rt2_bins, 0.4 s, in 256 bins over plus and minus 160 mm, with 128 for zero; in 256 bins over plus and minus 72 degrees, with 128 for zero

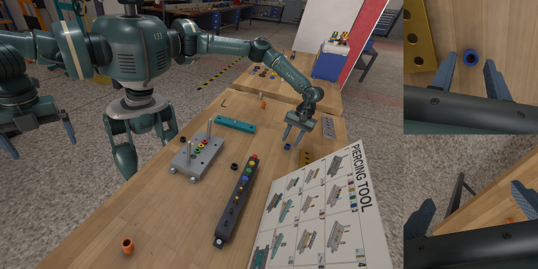R 340 -344 206, -1 -1 -100, -1 100 -1, 110. L 528 468 43, 5 -20 -98, -97 -25 1, 40. Base. Camera 853 -228 549, -65 46 -61, 54 84 6

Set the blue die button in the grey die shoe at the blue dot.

0 128 128 128 128 128 128 0 128 127 117 128 128 128 163 128 128 128
